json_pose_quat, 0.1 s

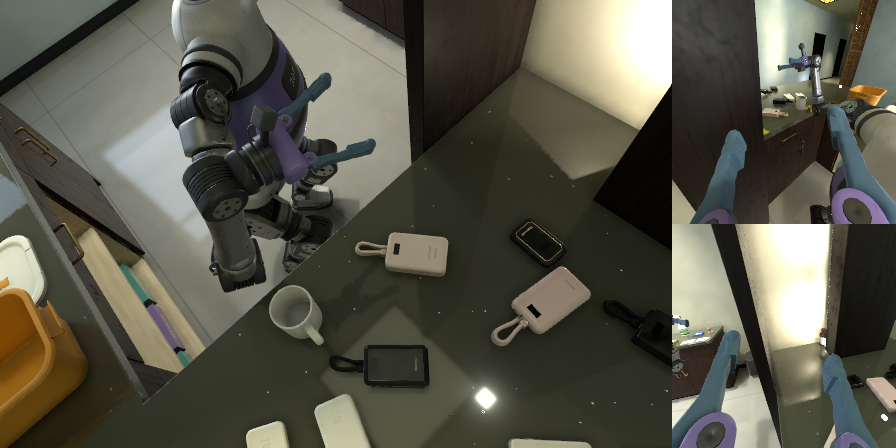R 391 -438 345, 80 59 -7, 53 -76 -37, 100. L 368 90 320, 5 -100 -7, -96 -7 29, 100. Camera 493 -851 824, -19 44 -88, 98 6 -18
{"right": {"position": [0.391, -0.438, 0.345], "rotation": [0.331, -0.725, -0.092, -0.596], "gripper": 0.100}, "left": {"position": [0.368, 0.090, 0.320], "rotation": [0.537, 0.598, -0.421, 0.421], "gripper": 0.100}}

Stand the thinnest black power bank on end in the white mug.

{"right": {"position": [0.391, -0.438, 0.367], "rotation": [0.330, -0.725, -0.093, -0.597]}, "left": {"position": [0.368, 0.090, 0.342], "rotation": [0.537, 0.597, -0.422, 0.421]}}
